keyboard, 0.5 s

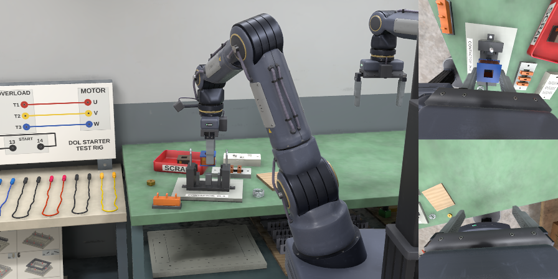R 487 339 1524, 0 100 0, 100 0 3, 110. L 6 473 1423, 0 100 0, 7 0 100, 47. Base. Camera 577, 0 29 96, 100 0 0

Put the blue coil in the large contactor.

L> d1 f31 x4
